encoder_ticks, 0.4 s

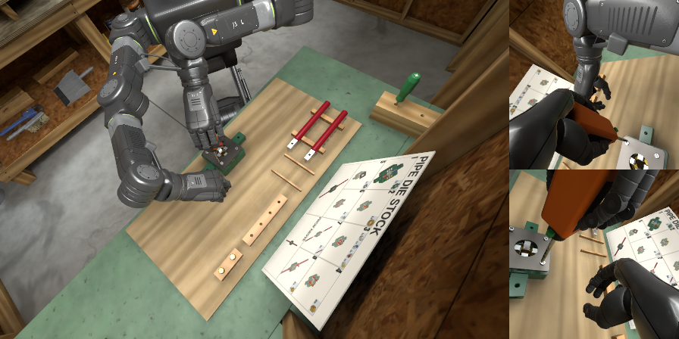R joints 106 11 -74 22 113 -93 -75, 672 -133 129, 0 0 -100, 1 100 0, 15, tips 15 32 124, 24 62 125, 6 62 125, -10 40 66, -22 39 59. L joints 124 4 -86 77 78 -81 61, 564 -98 227, 1 -1 -100, -97 25 -1, 36, tips 17 -22 124, 22 -72 125, 5 -72 126, -12 -69 121, -28 -68 109. Torso joints 166. Base. Camera 933 -42 742, -41 5 -91, 34 93 -10
3259,2177,1202,2298,3331,992,1194,15,15,32,124,24,62,125,6,62,125,-10,40,66,-22,39,59,3453,2096,1066,2921,2939,1130,2738,36,17,-22,124,22,-72,125,5,-72,126,-12,-69,121,-28,-68,109,166,0,0,2048

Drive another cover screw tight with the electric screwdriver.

3259,2177,1202,2297,3331,992,1194,15,15,31,124,24,62,125,6,61,125,-10,40,65,-21,39,59,3436,2111,1057,2948,2923,1140,2753,21,21,-62,108,20,-49,118,5,-60,122,-12,-65,120,-28,-68,109,166,0,0,2048
